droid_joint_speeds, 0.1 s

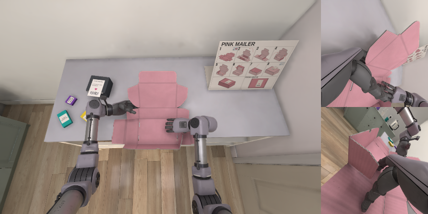R joints -3 -10 103 31 -90 -92, 390 -103 793, 18 6 -98, 1 100 6, 96, tips 15 -15 120, 26 103 125, 5 104 126, -16 106 122, -39 101 104. L joints 15 10 75 75 -81 44, 498 117 877, -25 -97 2, -68 20 70, 96, tips 15 12 123, 26 -109 123, 5 -107 125, -16 -107 122, -40 -102 103. Torso joints 598. Base. Camera 216 -2 1605, 36 -1 -93, -3 -100 0

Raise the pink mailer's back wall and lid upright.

[0.00, 0.00, 0.00, 0.00, 0.00, 0.00, 0.06, 0.000, 0.000, 0.000, -0.001, -0.016, 0.007, 0.000, 0.016, -0.008, 0.000, 0.000, 0.000, 0.000, 0.000, 0.000, -0.38, 0.04, 0.50, -0.03, 0.28, -1.01, 0.00, 0.000, 0.000, 0.000, 0.000, 0.011, -0.001, 0.000, 0.000, 0.000, 0.000, 0.000, 0.000, 0.000, 0.000, 0.000, 0.000, 0.000, 0.000, 0.00]
